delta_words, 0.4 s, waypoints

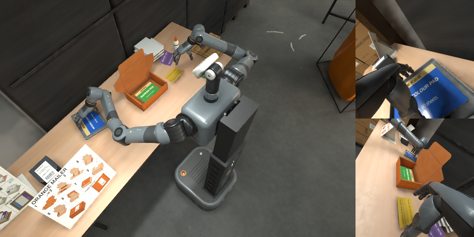R -4 1182 1165, 0 100 -1, -97 0 -26, 94, tips 16 -9 123, 29 102 125, 6 102 124, -18 102 121. L -628 1297 793, -1 100 -1, 79 2 61, 96, tips 17 23 117, 30 -116 117, 6 -117 119, -19 -117 114. Base. Camera 2237, -3 86 51, 100 4 0

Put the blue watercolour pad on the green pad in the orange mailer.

R right 0 open 1t500500501i500500500m500500500r500500500 L down 14 tipaway 0t500501499i500500500m500500500r500499501 B500500500
